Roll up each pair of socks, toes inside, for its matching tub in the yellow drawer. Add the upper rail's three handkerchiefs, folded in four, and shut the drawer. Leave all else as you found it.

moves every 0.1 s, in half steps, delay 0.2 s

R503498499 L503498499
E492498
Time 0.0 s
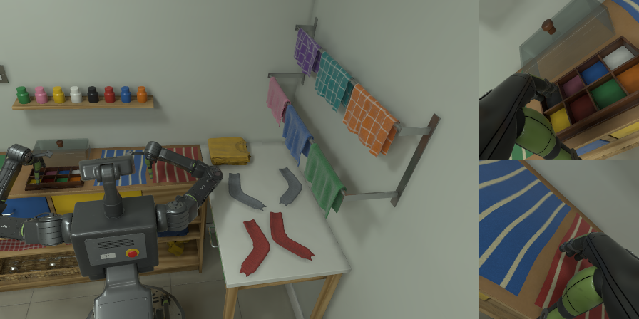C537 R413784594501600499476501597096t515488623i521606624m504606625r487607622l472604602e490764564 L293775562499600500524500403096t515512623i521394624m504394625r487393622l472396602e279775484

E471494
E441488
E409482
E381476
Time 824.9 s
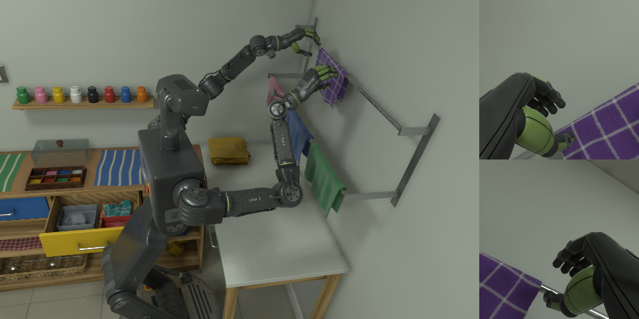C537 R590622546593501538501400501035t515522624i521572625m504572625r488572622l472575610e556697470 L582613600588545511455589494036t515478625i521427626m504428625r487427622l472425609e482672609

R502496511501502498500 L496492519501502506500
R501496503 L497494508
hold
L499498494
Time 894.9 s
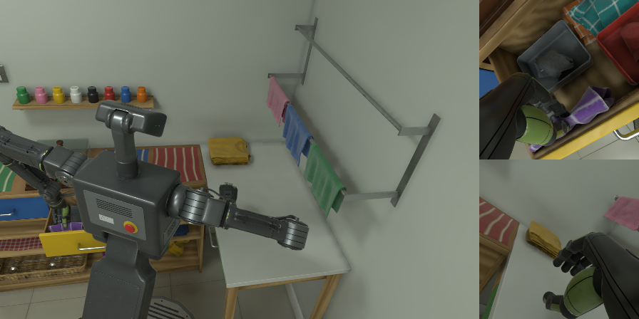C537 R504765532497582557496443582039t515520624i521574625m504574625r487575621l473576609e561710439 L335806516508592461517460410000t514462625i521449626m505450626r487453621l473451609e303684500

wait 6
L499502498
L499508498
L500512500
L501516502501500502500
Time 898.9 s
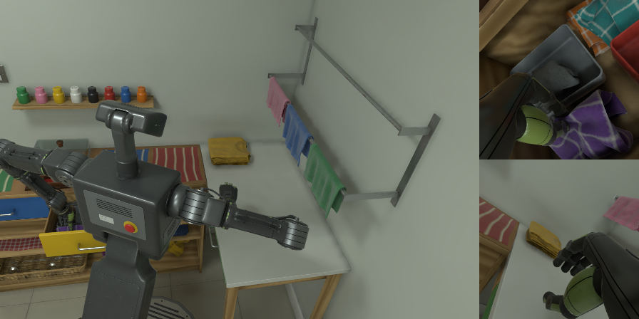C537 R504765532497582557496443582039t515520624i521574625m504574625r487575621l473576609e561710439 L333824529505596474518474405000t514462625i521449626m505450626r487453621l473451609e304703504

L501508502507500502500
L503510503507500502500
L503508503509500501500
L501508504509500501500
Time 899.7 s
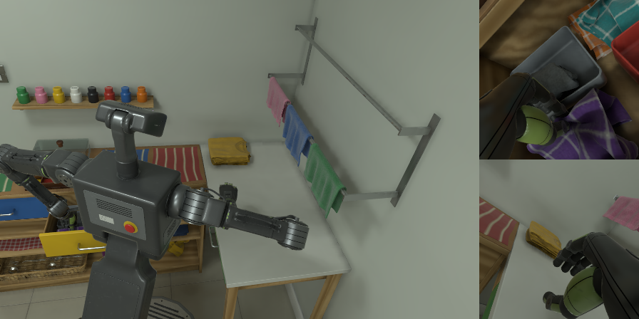C537 R504765532497582557496443582039t515520624i521574625m504574625r487575621l473576609e561710439 L333828531502599485519485403000t514462625i521449626m505450626r487453621l473451609e305709504

L502506508506500500500
L501504510507500502500
L499504509507500502500
L501504508507500502500
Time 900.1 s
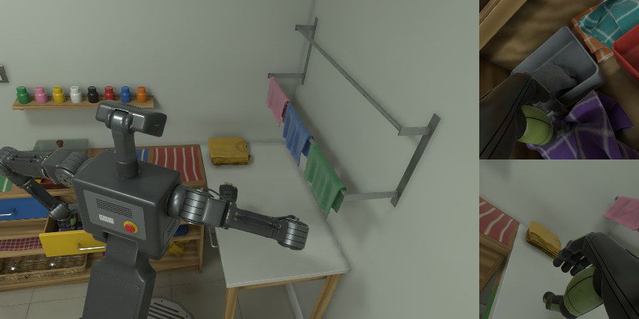C537 R504765532497582557496443582039t515520624i521574625m504574625r487575621l473576609e561710439 L334830533502600491519490402000t514462625i521449626m505450626r487453621l473451609e306712504

L501502508507500502500e504508507
L501502508507500502500
L499500511506500500500
L499500509506500500500
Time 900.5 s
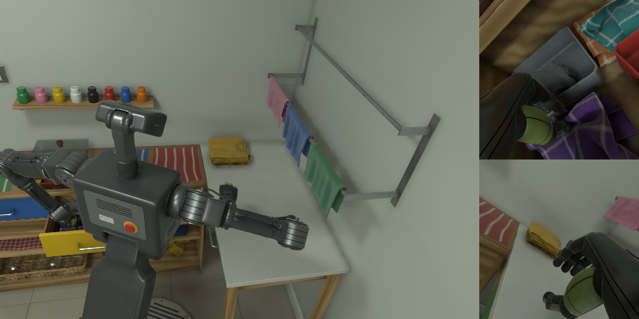C537 R504765532497582557496443582039t515520624i521574625m504574625r487575621l473576609e561710439 L334831535500600496519496402000t514462625i521449626m505450626r487453621l473451609e307714504

L500500506504500501500
L501500504503500501500
L501500502503500501500
hold
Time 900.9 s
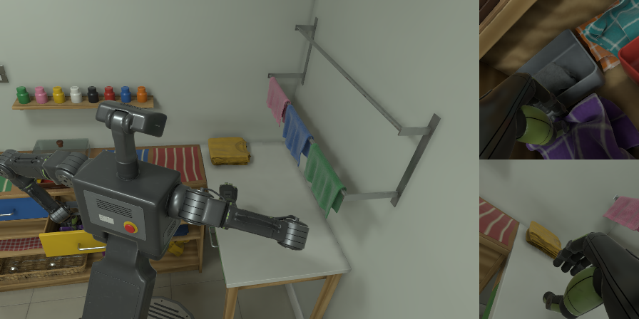C537 R504765532497582557496443582039t515520624i521574625m504574625r487575621l473576609e561710438 L333831537500600500519500402000t514462625i521449626m505450626r487453621l473451609e307715505

L500498500
hold
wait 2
L494498502
L491496505497500499500
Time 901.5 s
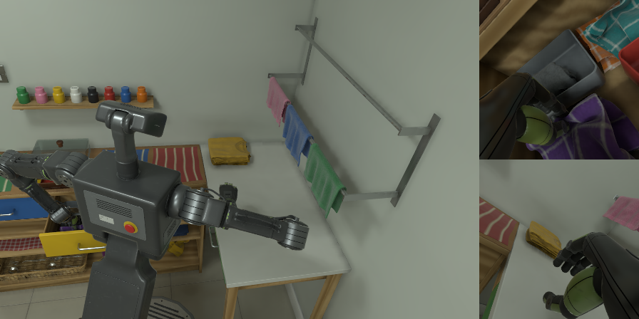C537 R504765532497582557496443582039t515520624i521574625m504574625r487575621l473576609e561710438 L333832538499600501519501402000t514462625i521449626m505450626r487453621l473451609e307716505

L491494505t503482493i499511495m500503497r500497501l500498500
L492492502t502494498i499501499m500497499r500492501l499493500
Lt501503500i499493500m500491501r500489500l499486501
L499494498i499493500m500492500l500491500
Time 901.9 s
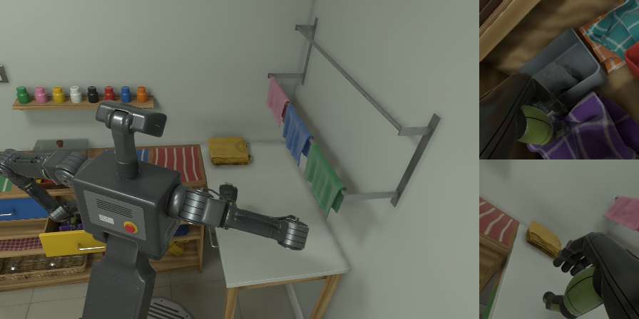C537 R504765532497582557496443582039t515520624i521574625m504574625r487575621l473576609e561710438 L332831539500600500519500402000t514461624i522449626m504450625r487452622l473450609e307714505

L500492500t500509500i500490499m499488500r500492500l500494499
L500490500497500499500t500505500i500494500l501497499
L500486500t500506500i500494500m499488501r500494500l500494500
L502482499496500499500t500505500i500495500m500488501r500494500l500493500
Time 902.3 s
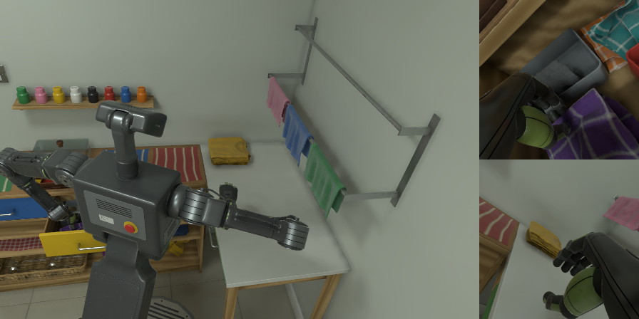C537 R504765532497582557496443582039t515520624i521574625m504574625r487575621l473576609e561710438 L331830538500600500519500402011t515467624i521439625m504441624r487440622l472439609e306713505

L500478500491500499500t500505500m500490501
L500476500489500497500t500504500i500497500m500498500r500496500l500496500
L502474499489500497500i500498500m500503500
L504472499489500497500t500502500r500498500l500498500
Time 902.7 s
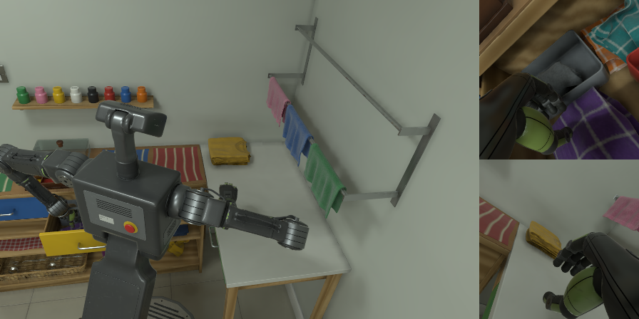C537 R504765532497582557496443582039t515520624i521574625m504574625r487575621l473576609e561710438 L331826538501600495519495402027t515472624i521434625m504428625r487433622l472431609e305709505

L502472499489500499500i500499500
L504472501491500499500
L504472499491500497500
L505472496491500497500
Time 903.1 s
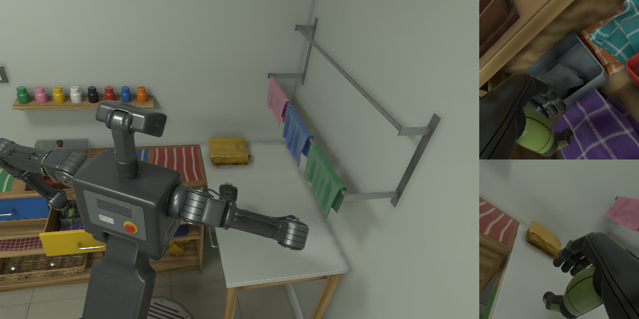C537 R504765532497582557496443582039t515520624i521574625m504574625r487575621l473576609e561710438 L332820538502599487519487403028t515474624i521432625m504431625r487431622l473429609e304703504

L507474496491500499500
L506474494491500499500
L506474492493500498500
L506474492493500498500
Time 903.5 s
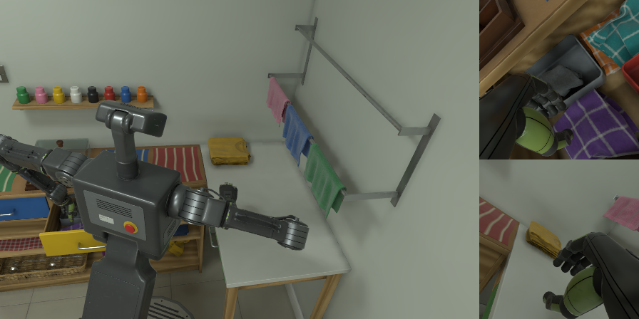C537 R504765532497582557496443582039t515520624i521574625m504574625r487575621l473576609e561710438 L333815537504598480519480404028t515475624i521432625m504431625r487431622l473429609e303697504

L508476491491500499500
L508476491491500499500
L507476489493500498500
L507478489493500498500
